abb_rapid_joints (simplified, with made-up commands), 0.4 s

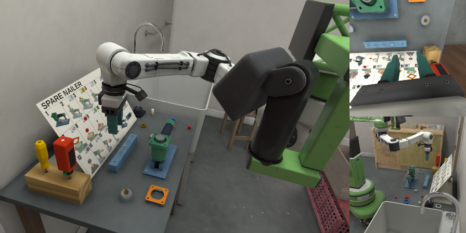R joints 54 91 -83 113 94 -96 48, 833 -53 230, 0 0 -100, -19 98 0, 42. Torso joints 403. Base. Camera 523 485 657, 18 -83 -52, -95 -28 11
MoveAbsJ [54.3,91.2,-82.7,112.6,94.1,-96.3,47.8], v10, fine, tool0;
g_MoveTo 41.7;
Set_torso [403.0];
Set_base [0.0,0.0,0.0];

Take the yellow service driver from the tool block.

MoveAbsJ [38.3,94.3,-82.5,92.4,94.3,-97.1,46.5], v300, fine, tool0;
Set_torso [401.9];
Set_base [-0.1,0.0,0.0];
